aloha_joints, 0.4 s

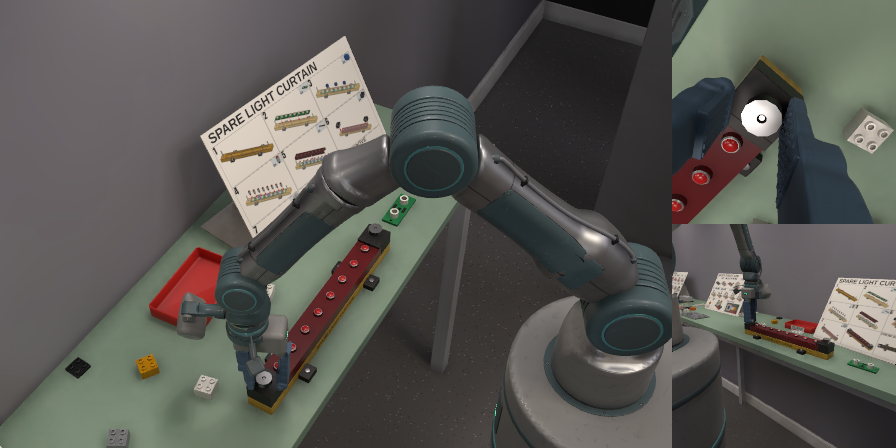R joints -21 41 102 0 37 91, 548 202 66, 0 0 -100, 94 34 0, 36. Torso joints 245. Base. Camera 75 899 1276, 30 -64 -71, -91 -42 0
[-0.373, 0.714, 1.781, 0.000, 0.647, 1.594, 0.40, 0.245, 0.000, 0.000, 0.000]

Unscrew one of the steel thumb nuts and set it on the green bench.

[-0.353, 0.704, 1.803, -0.009, 0.635, 2.514, 0.40, 0.245, 0.000, 0.000, 0.000]
